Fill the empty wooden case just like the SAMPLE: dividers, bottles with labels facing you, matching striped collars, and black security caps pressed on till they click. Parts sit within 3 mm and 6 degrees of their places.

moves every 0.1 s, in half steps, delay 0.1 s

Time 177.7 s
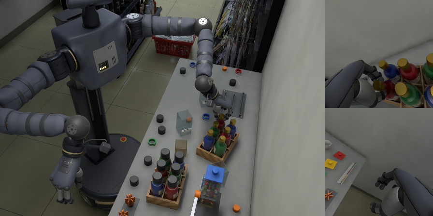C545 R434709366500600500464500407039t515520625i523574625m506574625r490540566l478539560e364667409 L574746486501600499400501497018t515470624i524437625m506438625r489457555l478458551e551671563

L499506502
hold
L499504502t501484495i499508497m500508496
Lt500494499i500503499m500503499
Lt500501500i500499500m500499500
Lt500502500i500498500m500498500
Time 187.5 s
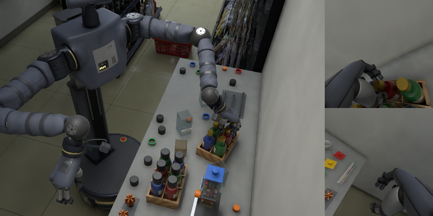C545 R434709366500600500464500407039t515520625i523574625m506574625r490540566l478539560e364667409 L579746466500600500400500506029t516476624i524431625m506432626r490460566l479460559e547674545

Lt500496500i500504500m500506499
Lt500496500i500504500m500506499
Lt500501500i500504500m500500499
Li500502500
Lt501490498i499502499m500505498r500500499
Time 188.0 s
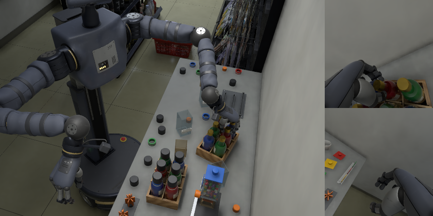C545 R434709366500600500464500407039t515520625i523574625m506574625r490540566l478539560e364667409 L579746466500600500400500506021t515473625i524436625m506437626r490460566l479460559e547673545

Lt502481495i499506498m500509497r500500497l500500497
Li499507498
Lt501485496i499508498m500509497r500500497
Lr500500497l501499498
Ll501499498
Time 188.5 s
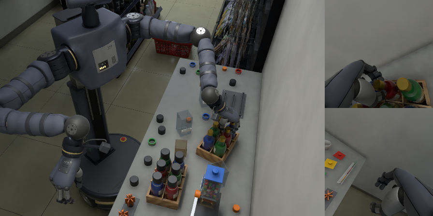C545 R434709366500600500464500407039t515520625i523574625m506574625r490540566l478539560e364667409 L578746466500600500400500506019t515471624i524437625m506438625r490460563l479460556e547673545

Lr500500497l500499498
L500496500
L499494502r500500497l500500498
hold
L500494500t501482494i499508497m499510496r499499498l500499498
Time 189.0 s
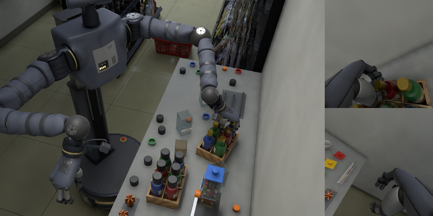C545 R434709366500600500464500407039t515520625i523574625m506574625r490540566l478539560e364667409 L578746466500600500400500506019t515471625i524437625m506438625r491460559l479459553e547673545

Lt501480493i498509497m499511495
Lt502477492i498510496m500512494l500499499
Li498510497m500512495r500499499
L501498498t501478493
L500498497r500498499
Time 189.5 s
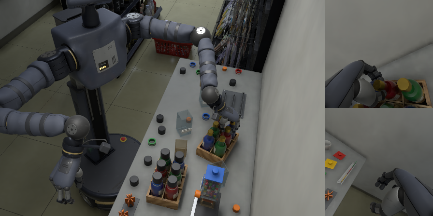C545 R434709366500600500464500407039t515520625i523574625m506574625r490540566l478539560e364667409 L579745466500600500400500506018t515471624i523437625m506438625r490459557l478458551e547673545

L498502499
L498504499
L500504500
Lt501486496i499506498m500508497
Lt500495499i500502499m500503499
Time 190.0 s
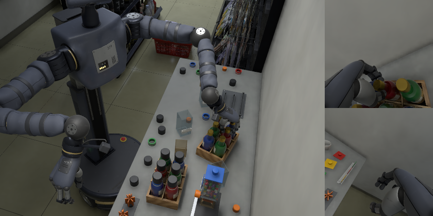C545 R434709366500600500464500407039t515520625i523574625m506574625r490540566l478539560e364667409 L578746465500600500400500506018t515471624i523437625m506438625r490457556l478458551e547674545

Lt500501500i500499500m500499500
Lt500502500i500498500m500498500
Lt500502500i500496500m500496500
Lt500503500i500495500m500495500
Lt500508499i500492500m500491500r500500503l501502502
Lt500506500r500501504l500501503
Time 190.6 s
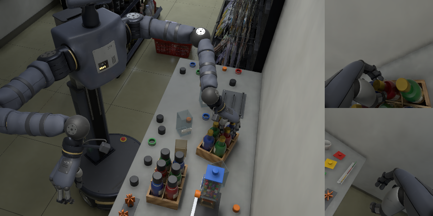C545 R434709366500600500464500407039t515520625i523574625m506574625r490540566l478539560e364667409 L579746466500600500400500506026t515475625i524433625m506434625r490457556l478458551e547674545

Lt500503500r500502507l500502506
hold
Lr500499503l500500503
Lr500500502l500500502
Lr500500502
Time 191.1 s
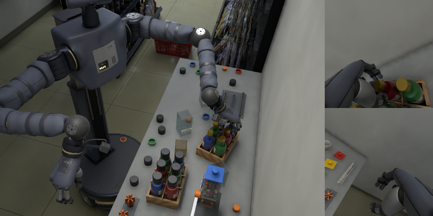C545 R434709366500600500464500407039t515520625i523574625m506574625r490540566l478539560e364667409 L579746466500600500400500506038t515480624i524427625m506427625r490459564l478460558e547674545

hold
Lr500501501l501500501
L499496502
L500482503
L499462509t500504500i500496500m500496500
L499442532500496500500t500507500i500493500m500493500e508464533
L500432562500490500500e511454555
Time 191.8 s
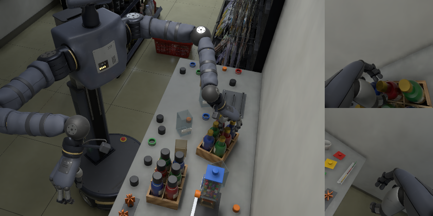C545 R434709366500600500464500407039t515520625i523574625m506574625r490540566l478539560e364667409 L579742466500600500400500506040t515480624i524426625m506426625r490460566l479460559e547672546

L498442590500484500500e513460581
L497464612500482500500
L500486622500480500500
L499496623500478503500
L498502625500480503500
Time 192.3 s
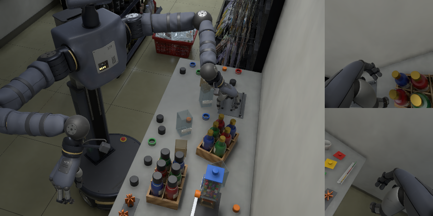C545 R434709367500600500464500407039t515520625i523574625m506574625r490540566l478539560e364667409 L578730491501600500400501492052t515486624i524420625m506420626r490460566l479460559e550664569

L498502625502480501500e486502604
L498504625502478501500e479504603
L499506623502478501500e473514602
L499508623500480500500e464518600
L497510622500480500500
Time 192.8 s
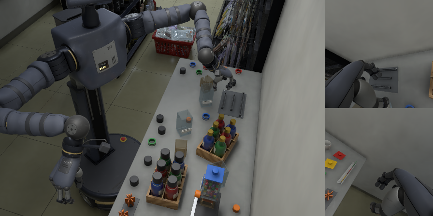C545 R434709366500600500464500407039t515520625i523574625m506574625r490540566l478539560e364667409 L578730526500600500404500472052t515487624i524420625m506420626r490460566l479460559e546666598

L497512619502480501500
L498512615502482501500
L498512600503484500500
L499512586501486498500
L500512582500486500500
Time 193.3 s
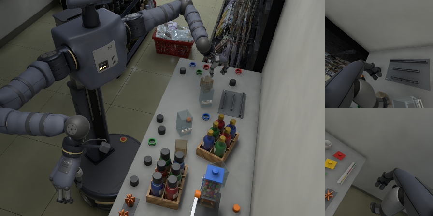C545 R434709367500600500464500407039t515520625i523574625m506574625r490540566l478539560e364667409 L577733558500600500410500455052t515487624i524420625m506420626r490460566l479460559e532673623

L500514584500484500500
L499516586500484500500
L499518589502486501500e443522545
L498522600502484501500e431530546
L497528612500482500500e427526543
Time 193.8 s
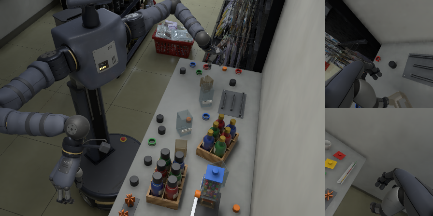C545 R434709367500600500464500407039t515520625i523574625m506574625r490540566l478539560e364667409 L577738581500600500418500443052t515487624i524420625m506420626r490460566l479460559e517679637

L498534615500480500500e426518540
L498540618501480498500
L499546613501482498500
L498552608500482500500
L499560596500484500500e467510511
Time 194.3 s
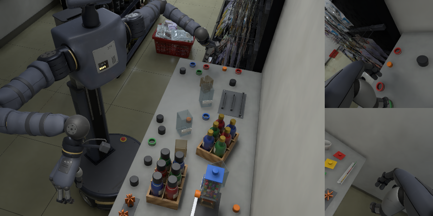C545 R434709367500600500464500407039t515520625i523574625m506574625r490540566l478539560e364667409 L577748613500600500429500430052t515487624i524420625m506420626r490460566l479460559e498684647

L499564583501486498500
L499562556501490498500
L499556532500494500500
L499542514
L501526506
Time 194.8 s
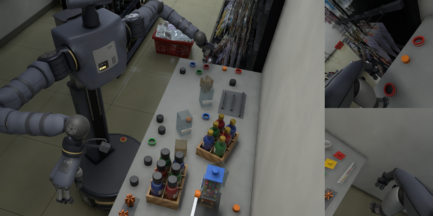C545 R434709367500600500464500407039t515520625i523574625m506574625r490540566l478539560e364668409 L576765632500600500437500422052t515487624i524420625m506420626r490460566l479460559e494685648

L500512500
hold
hold
hold
L500514500
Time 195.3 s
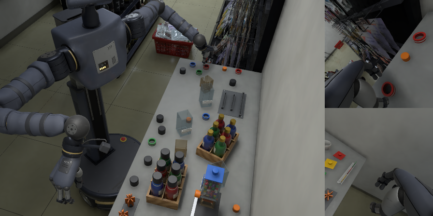C545 R434709367500600500464500407039t515520625i523574625m506574625r490540566l478539560e364668409 L576768633500600500437500422052t515487624i524420625m506420626r490460566l479460559e496685648

L501528498e512510494
L501534498e515506493
L501536498t500494500i500504501m500505500e527494490
L500528500t500493500i500505501e526486492
L500516500i500505500m500505500e516488495
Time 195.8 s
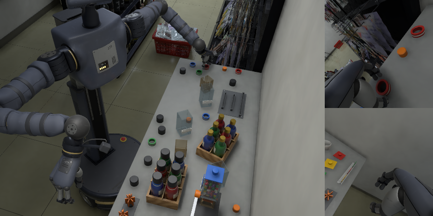C545 R434709367500600500464500407039t515520625i523574625m506574625r490540566l478539560e364667409 L577776632500600500437500422047t515484625i524422626m506423626r490460566l479460559e499685646

Lt500495500i500506500m500505500e510492497
Lt500496500i500506500m500505500
Lt500496500i500506500m500505500
Lt500501500m500501500
Lt501493499i500503499m500503499
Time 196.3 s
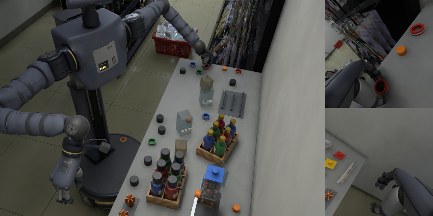C545 R434709367500600500464500407039t515520625i523574625m506574625r490540566l478539560e364667409 L577777632500600500437500422035t515479625i524429626m506429626r490460566l479460559e502684645

Lt501486497i499505499m500505498r500500497l500500497
Lt502480495i499508498m500508497
Lr500500497
L500498500i499510498m500509497r500500497l501499498
L500480500l501499498
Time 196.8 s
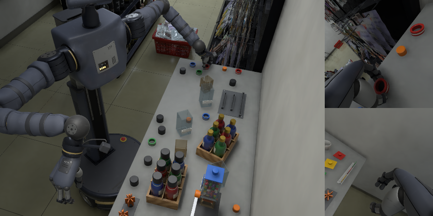C545 R434709366500600500464500407039t515520625i523574625m506574625r490540566l478539560e364667409 L577777632500600500437500422032t515477624i524430626m506429625r490460562l479460557e502684645

L500458500r500500497l501499498e487480508
L498432499r500500497l500500498e473480513
L501412491e468488514
L514410468500504500500r500499498l500500498e489492505
L526418440502508501500e516496495
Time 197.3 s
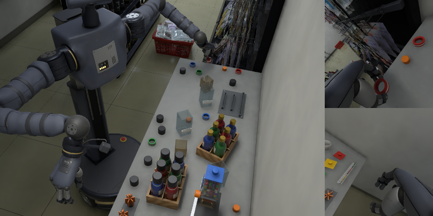C545 R434709367500600500464500407039t515520625i523574625m506574625r490540566l478539560e364667409 L577761631501600500437500422032t515477624i524430626m506429625r490460559l479460553e496680648

L539430412502510501500e545496483
L544444396500512500500r499499499l500499499e562498473
L541454386500514500500
L537462386500514500500
L530468388500514500500r500499499
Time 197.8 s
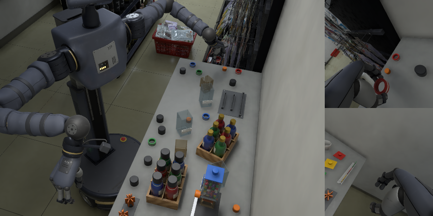C545 R434709367500600500464500407039t515520625i523574625m506574625r490540566l478539560e364667409 L587744604500600500429500430032t515477624i524430626m506429625r490459557l478458552e509679642

L524474396500512500500
L517480409500510500500
L513486421500510500500
L509490430497510500500
L507490433497508500500
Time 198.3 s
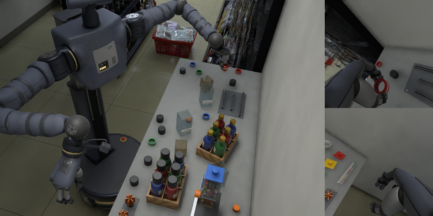C545 R434709366500600500464500407039t515520625i523574625m506574625r490540566l478539560e364667409 L593738578500600500422500438032t515477624i524430626m506429625r490458556l478458551e526676629

L506490428500508500500
L504490416500510500500
L501490397500514500500e546482434
L496490380500516500500e551478416
L489492373500516500500
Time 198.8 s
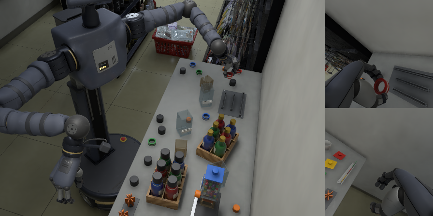C545 R434709367500600500464500407039t515520625i523574625m506574625r490540566l478539560e364667409 L594736554500600500416500447032t515477624i524430626m506429625r490458556l478458551e538673615

L483494374500516500500
L478498375500514500500
L470500374498514499500
L464500377498516499500e522490402
L461498380500516500500
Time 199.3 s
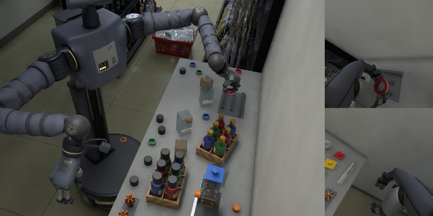C545 R434709367500600500464500407039t515520625i523574625m506574625r490540566l478539560e364668409 L588735519500600500409500459032t515477624i524430626m506429625r490458556l478458551e549670589

L457498387500514500500
L455500395500512500500
L462500413500510500500e498498422
L470500433497510500500
L477504456
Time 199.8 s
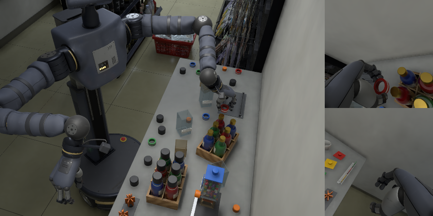C545 R434709366500600500464500407039t515520625i523574625m506574625r490540566l478539560e364667409 L576735491500600501404500470032t515477624i524430626m506429625r490458556l478458551e551669564

L485506477500504500500
L494504491500502500500
hold
hold
hold
L500518500
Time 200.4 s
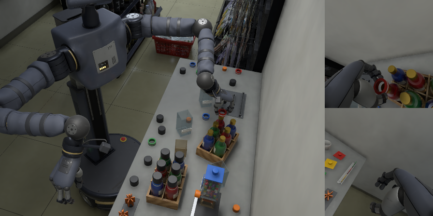C545 R434709366500600500464500407039t515520625i523574625m506574625r490540566l478539560e364667409 L574736486500600500404500473032t515477624i524430626m506429625r490458556l478458551e550670558

L500540500
L500552503
L500550503
L500538500e499512494
L498522499t501487497i499508498m500507498r500499500
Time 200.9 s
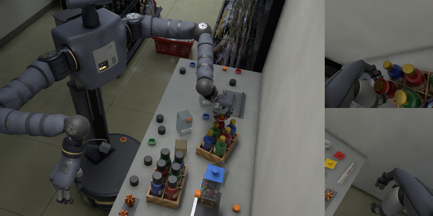C545 R434709366500600500464500407039t515520625i523574625m506574625r490540566l478539560e364667409 L574746486500600500404500473032t515477624i524430626m506429625r490458556l478458551e550675557

L498510499t500496499i500503499m500502499
L500506500t500501500i500499500m500499500r500501500
Lt500502500i500497500m500498500r500501500
Lt500503500i500496500m500497500
Lt500504500i500496500m500496500
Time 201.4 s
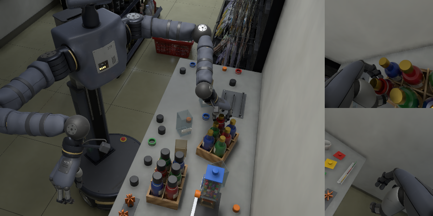C545 R434709366500600500464500407039t515520625i523574625m506574625r490540566l478539560e364667409 L574749486500600500404500473036t515479624i524428626m507428625r490458556l478458551e550676556

Lt500506500i500493500m500494500r500500503l500501501
Lr500501504l501502505
Lr500501507
L500496503l500501503
L500480503r500500504l500500502
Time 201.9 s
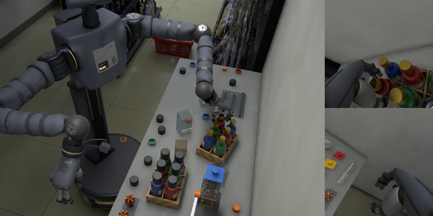C545 R434709366500600500464500407039t515520625i523574625m506574625r490540566l478539560e364667409 L574749486500600500404500473050t515485624i524421626m507421625r490459561l479460555e550676556

L502460507t500501500m500499500l500500502
L510440527503498500500r500500502
L521428553504498501500l500500502
L534438582505498504500e503464577
L542458605508498503500e499470593
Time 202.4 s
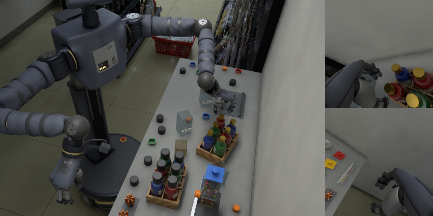C545 R434709366500600500464500407039t515520625i523574625m506574625r490540566l478539560e364667409 L576737492500600501404501472051t515486624i524420626m507420625r490460566l479461558e551670563

L545480615509498504500
L545494617509498504500
L547502619509498504500
L548504617509498501500e479502586
L548506617509498501500
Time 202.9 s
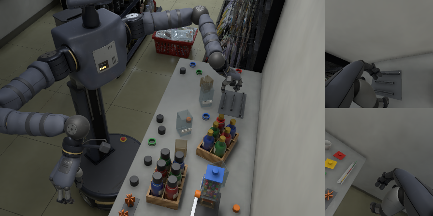C545 R434709366500600500464500407039t515520625i523574625m506574625r490540566l478539560e364667409 L589731523496600509405499470051t515486624i524420626m507420625r490460566l478461559e548668589

L545508617509498501500
L547512619509498501500
L548516617509498504500
L547518616509498504500
L547522616509498501500
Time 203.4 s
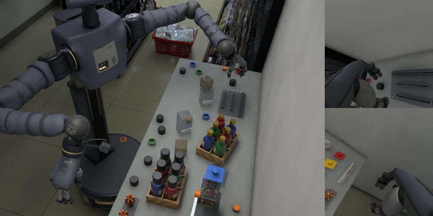C545 R434709367500600500464500407039t515520625i523574625m506574625r490540566l478539560e364667409 L602734556493598517405499469051t515486624i524420626m507420625r490460566l478461559e541671609

L547524616509496501500e474506536
L545528615509496501500e482504529
L545532612507498500500e485508521
L544538609509498501500
L542546608509498501500
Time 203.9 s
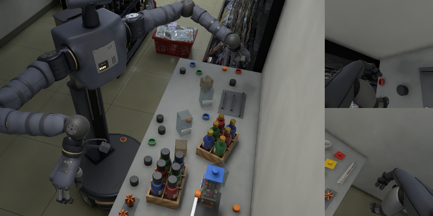C545 R434709366500600500464500407039t515520625i523574625m506574625r490540566l478539560e364667409 L614741588490597524406499466051t515486624i524420626m507420625r490460566l478461559e535673619

L542554605507498500500
L539562596507498500500
L534568579507500500500
L524568555
L515560533503500500500
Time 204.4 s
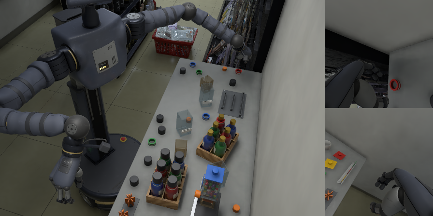C545 R434709367500600500464500407039t515520625i523574625m506574625r490540566l478539560e364667409 L625757616488594531406500465051t515486624i524420626m507420625r490460566l478461559e538677615

L507546515
L502530504e510508480
L500514500
hold
hold
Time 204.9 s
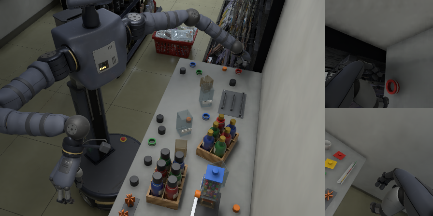C545 R434709366500600500464500407039t515520625i523574625m506574625r490540566l478539560e364668409 L627768621488594532406500465051t515486624i524420626m507420625r490460566l478461559e541681609

hold
hold
L500500497
hold
L501500498
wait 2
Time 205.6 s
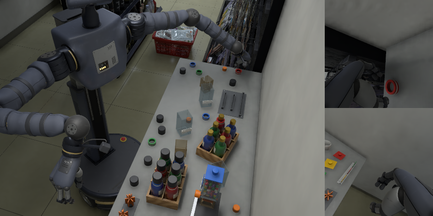C545 R434709366500600500464500407039t515520625i523574625m506574625r490540566l478539560e364668409 L628768621488594532406500465051t515486624i524420626m507420625r490460566l478461559e541682609

L500514500
L500528500
L500536500
L499536502t500496500i499505500m500504500
L497526500t500495500m500505500
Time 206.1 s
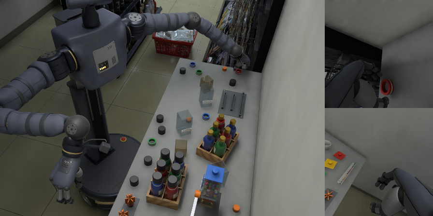C545 R434709366500600500464500407039t515520625i523574625m506574625r490540566l478539560e364668409 L628774621488594532406500465051t515486624i524421626m507420625r490460566l478461559e542685606

L500514500t500495500i500506500m500505500
L500506500t500496500i500506500m500505500
Lt500496500i500506500m500505500
Lt500496500i500506500m500505500
Lt500499500i500501500m500505500
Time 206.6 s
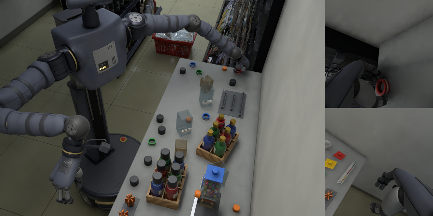C545 R434709366500600500464500407039t515520625i523574625m506574625r490540566l478539560e364668409 L627777621488594532406500465036t515480624i524429626m507428625r490460566l478461559e543687604

Li500502500m500501500
Lt501492499i500505499m500503499r500500499
Lt501485497i499508498m499505498r500500497l501500497
Lt501481496i499509497m499508497
L500498500r500500497
L500482500t502482496i499510498m500509497r500500497l500500498
L500460500l500500498
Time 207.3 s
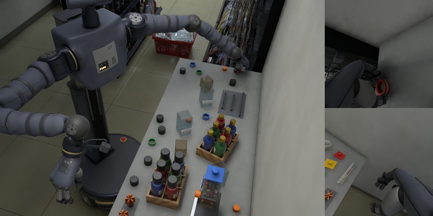C545 R434709367500600500464500407039t515520625i523574625m506574625r490540566l478539560e364668409 L627777621488594532406500465033t515479624i524432625m506431625r490460563l479461556e543687604

L498434499r500500497l500499498
L496414492
L490410470500502500500m500508498r500499497l500499498
L481418444500504500500
L474432417500506500500
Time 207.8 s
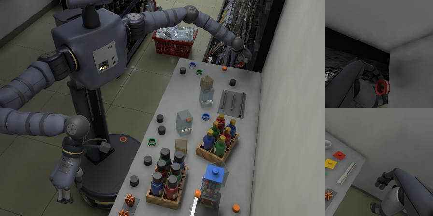C545 R434709367500600500464500407039t515520625i523574625m506574625r490540566l478539560e364668409 L626758618488594532406500465033t515479624i524432626m506431625r490459559l479459554e538678614

L468444398500508500500r499499498l500499498e496482509
L467454389500510503500e502484497
Re499498502 L467462386500508503500e512484484
L465468385500508500500e516486475
L463470384500510500500e518484469
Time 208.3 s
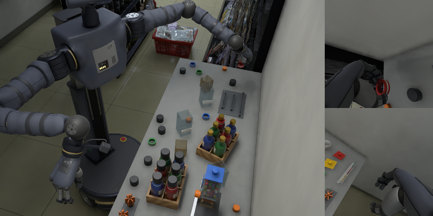C545 R434709367500600500463500407039t515520625i523574625m506574625r490540566l478539560e364667409 L618743591491594533404500472033t515479624i524432626m506431625r490458556l478458551e537673616

L463474384499510502500
L465478382499508502500
L463482381500508503500
L463484381502510501500
L465486382500510500500
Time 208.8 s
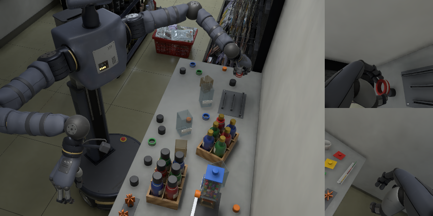C545 R434709367500600500464500407039t515520625i523574625m506574625r490540566l478539560e364667409 L608736559494594534402500481033t515479624i524432626m506431625r490458556l478458551e544670603

L463488384499510502500e524488423
L462490383499510502500e520486418
L465490382500508500500e516486410
L465494382500508500500e511492407
L463494381500510500500e506498408
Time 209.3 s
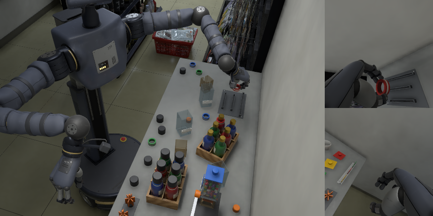C545 R434709367500600500464500407039t515520625i523574625m506574625r490540566l478539560e364667409 L598733526497594534401500490033t515479624i524432626m506431625r490458556l478458551e550666581

L462496383500510500500e500500406
L463498381497510500500e494500404
L465500382497510500500e487504399
L463498384500510500500e480510399
L464500390500510500500e473508401
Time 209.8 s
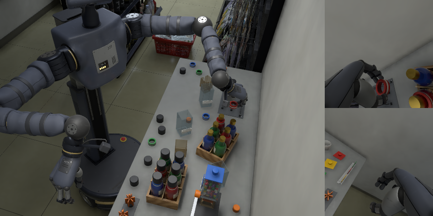C545 R434709367500600500464500407039t515520625i523574625m506574625r490540566l478539560e364667409 L588732493500594534400500499033t515479624i524432626m506431625r490458556l478458551e549666554

L468502398500508500500
L475504415498506499500
L478510435498506499500
L487514461
L494512481
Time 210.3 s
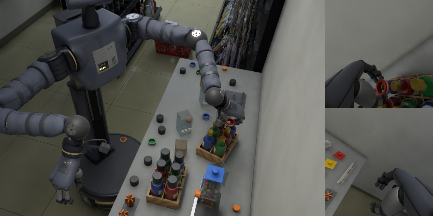C545 R434709366500600500464500407039t515520625i523574625m506574625r490540566l478539560e364667409 L580733467502594534400500506033t515479624i524432626m506431625r490458556l478458551e541670531

L499508492
L500502497
hold
hold
hold
hold
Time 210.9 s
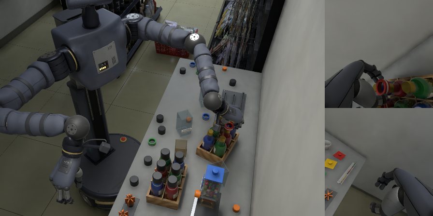C545 R434709366500600500464500407039t515520625i523574625m506574625r490540566l478539560e364667409 L579735464503594534400500507033t515479624i524432626m506431625r490458556l478458551e539672528

hold
L500498503
hold
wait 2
L500520500
L499540502502502501500
